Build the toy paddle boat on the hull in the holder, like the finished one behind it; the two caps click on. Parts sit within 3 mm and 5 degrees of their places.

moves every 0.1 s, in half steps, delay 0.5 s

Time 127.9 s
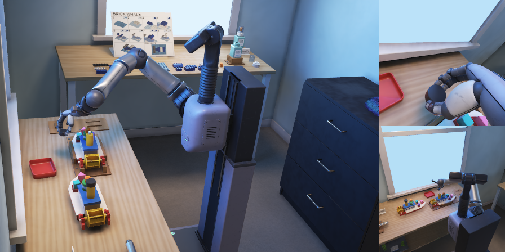C528 R401733658475593471424500565026t513519604i520558605m505558605r491536547e465671719

R524524497t501514497i499494499m500493498
Rt500511497i499495499m500494498
hold
hold
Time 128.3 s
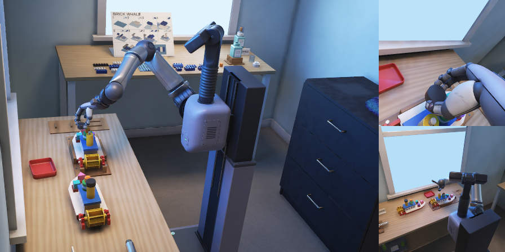C528 R420723656475593471424500565026t513519604i520558605m505558605r491536547e473663722

hold
R501502498
hold
R501504498
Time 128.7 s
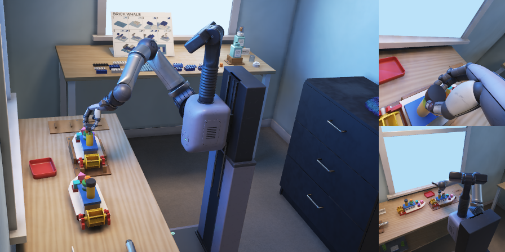C528 R426724656476593471424500565026t513519604i520558605m505558605r491536547e474662722

R501504498
hold
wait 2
R501504498499500498500
R500508500499500496500
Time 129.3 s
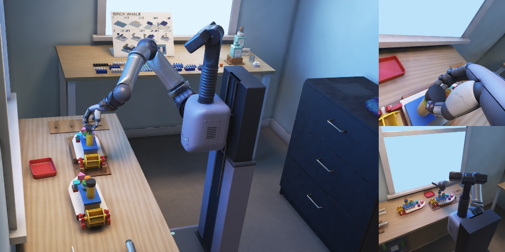C528 R426725656476593471424500565027t513519604i520558605m505558605r491536547e474662722

R500512500
R500512500
R502512499499500498500
R502510499
R502510499
R502510499
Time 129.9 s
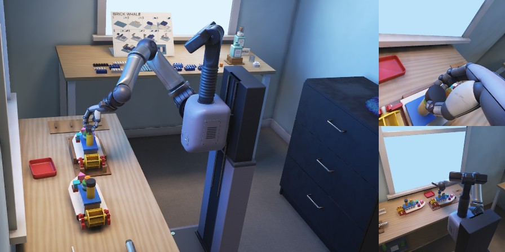C528 R426725656477593471424501565027t513519604i520558605m505558605r491536547e474662722

R501512498
R501512498
R501512498t500506499i500497499m500497499
Rt501500500i500499500m500499500
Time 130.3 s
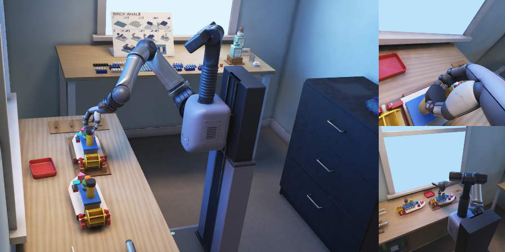C528 R426727656478593471424503565027t513519604i520558605m505558605r491536547e473663722

Rt500498500i500502500m500501500
Rt500497500i500503500m500503500
Rt500497500i500504500m500504500
Rt500495500i500506500m500506500r500499502
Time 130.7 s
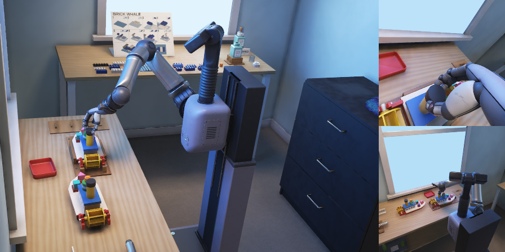C528 R426729656478593471424503565027t513519604i520558605m505558605r491536547e472663722

Rt500497500r500499504
R502500499r500499504
Rr500499505
Rr501499504
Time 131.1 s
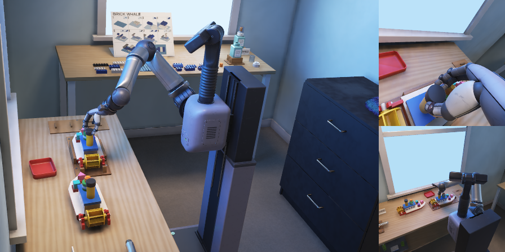C528 R426729656478593471424503565031t513517604i520560605m505560605r491536547e472664721

Rr501499504
hold
hold
hold
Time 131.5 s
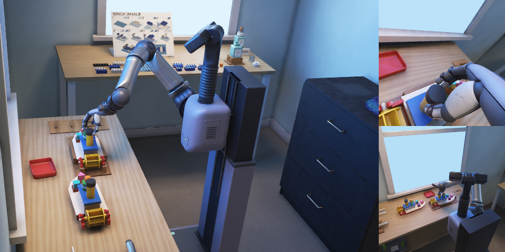C528 R426730656478593471424503565040t512513604i520565605m505566605r491535550e472664721

R501484498
R501470498
R502460499
R502466499t500504500i500496500m500496500
R500480500505500496500t500505500i500495500m500495500
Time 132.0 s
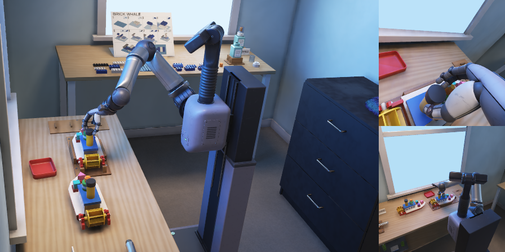C528 R426729656478593471424503565040t512513604i520566605m505566605r492534555e472664722

R499492498512500492500m500495500
R499500496517500488500t500504500i500495500m500495500
R501504496517500488500t500503500i500496500m500495500
R501506496517500488500t500503500i500496500m500495500
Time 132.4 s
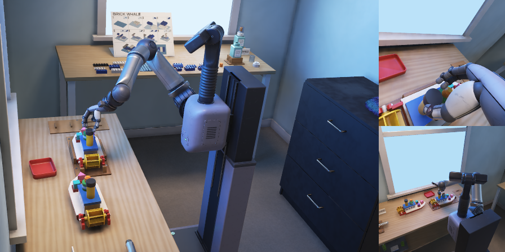C528 R426725656478593470424503565040t512513604i520566605m505566605r492534555e473663722

R501506496517500487500t500504500i500496500m500495500
R499504496517500487500i500496500m500495500
R499504496517500487500t500504500i500496500m500495500
R499506496519500488500t500504500i500495500m500495500
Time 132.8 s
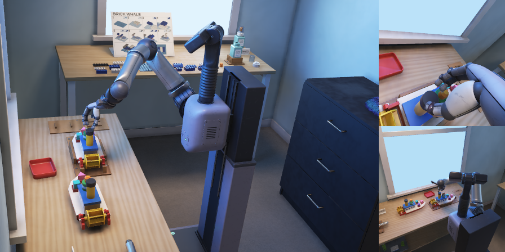C528 R426723656482596477424502565029t513518604i520560605m505560605r492534555e474662721

R499506496519500488500t500504500i500495500m500495500
R501506496517500488500t500504500i500495500m500495500
R501506498515500487500t500504500i500495500m500495500
R501504498512500490500t500504500i500495500m500495500
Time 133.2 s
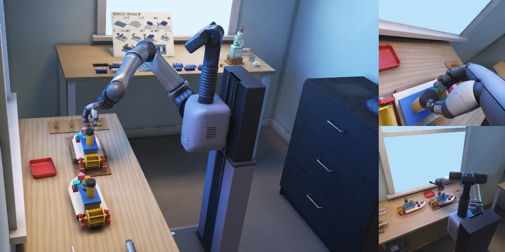C528 R426724656490598486425501566020t513522604i520555605m505554605r492534555e473662716

Rt500504500i500495500m500495500
Rt500504500i500495500m500496500
Rt500504500i500496500
Rt500504500
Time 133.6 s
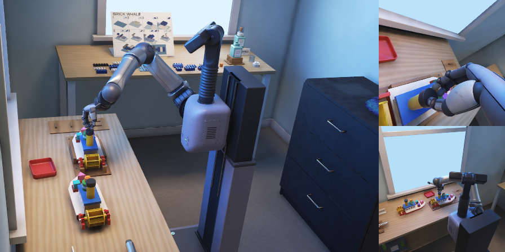C528 R426724655497600496425500566010t513526604i520549605m505548605r492534555e471663711

Rt500504500
Rt500504500
Rt500502499i499498499m500498499
R502500501t500507498i498496499m500496498r500500499
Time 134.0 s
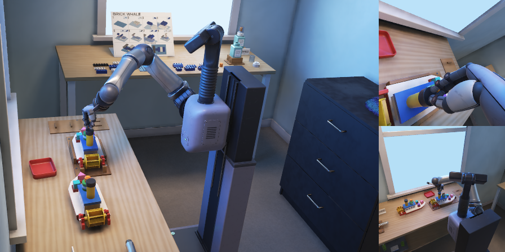C528 R426725655500600500425500566000t513530604i520544606m505543606r492534555e471664709

Rt501512495i498494497m499494496r500500497
Rt500504499i499498499m500498499
Ri500498499
Rr500500498
Rr500501498
hold
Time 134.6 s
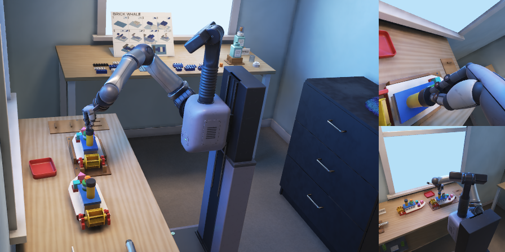C528 R426725656500600500425500566000t513534604i520542605m506541605r492534555e471664709

R501504498
R501510498
R501514498498498501500
R501514498
R501514498
R501516498t500505498i499497499m499498499
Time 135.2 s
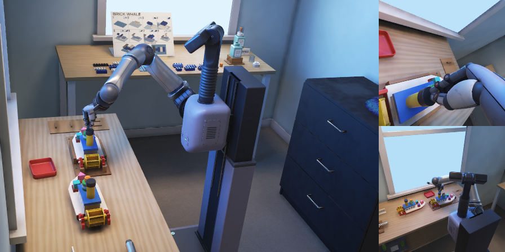C528 R426724656500600500425500566000t513534604i520541605m506541605r492534551e471664709

R501522498t501511496i498495498m499495497
R502528499502500499500t501513495i498493498m499494497r499501498
R500530500
R500534500
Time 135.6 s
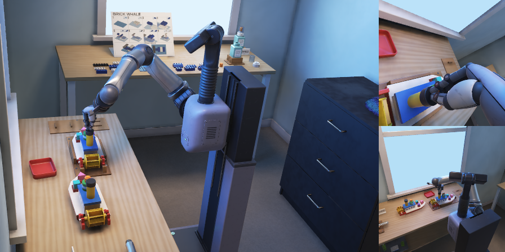C528 R426726656500600500424500565000t513534604i520541605m506541605r492535550e471664709

Rr500501498
hold
hold
R499510498501500498500
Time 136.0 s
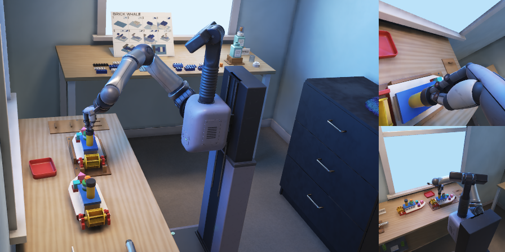C528 R426726655499600499424500565000t513535604i520541605m505540604r492535550e470664709

R502488501500500500500
R517466509492500507500t500502498i500502500m500504500r500499502
R538446522484500515500t500485501i501516502m500519502r500499504
R562446533473500523500t500473501i501526501m501524501r500497506
R574462542470500526500t499473501m500525500r500498506
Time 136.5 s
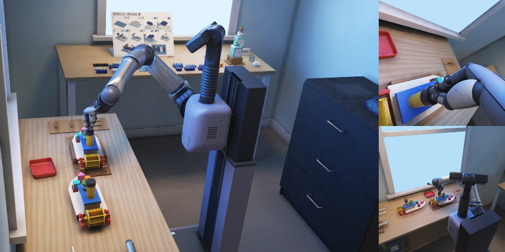C528 R426726655498600499424499565000t513536604i520541605m505540604r491536547e470665709

R573478541468500526500i499518498m500516499r500499504
R564486537472500523500i498509499r500500503
R552490528478500517500t500497500e528502571
R538494522485500513500e514510552
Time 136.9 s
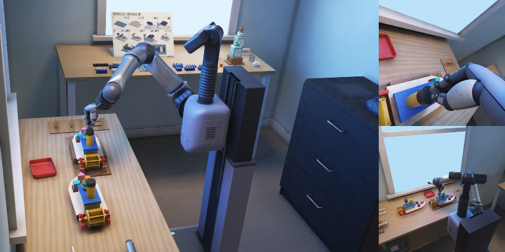C528 R428722657496600495424500565000t513535603i521544606m505545605r491536549e473662713

R522498512
R509500503497500503500
hold
hold
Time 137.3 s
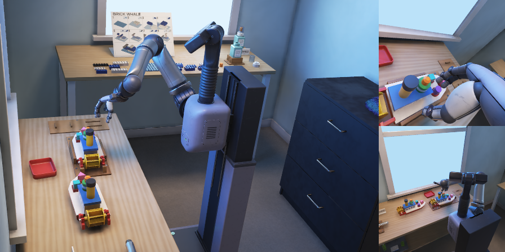C528 R439716663481596478424500565047t512509604i521569605m506569605r491534555e481658729

hold
hold
hold
hold
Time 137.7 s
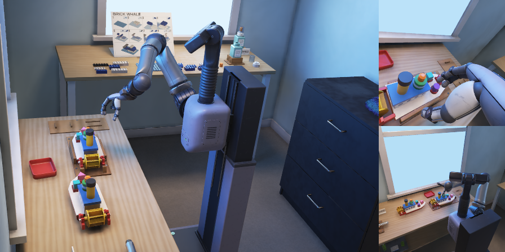C528 R443715666475593472424500565050t512508605i520571606m506570605r491534556e482659735

hold
hold
hold
hold
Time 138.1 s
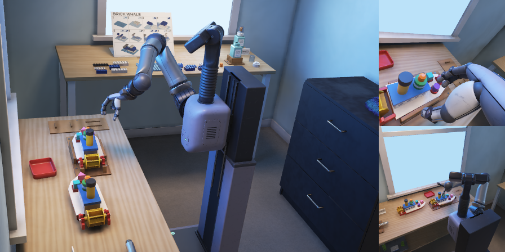C528 R443715666475593472424500565050t512508605i520571606m506570605r491534556e482659735

hold
hold
hold
hold
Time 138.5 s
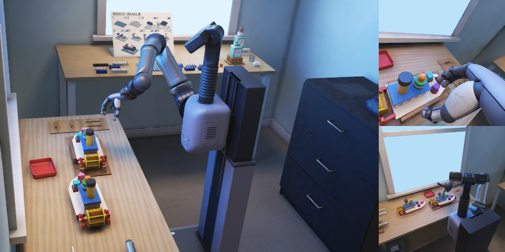C528 R443715666476593472424500565050t512508605i520571606m506570605r491534556e482659735

done
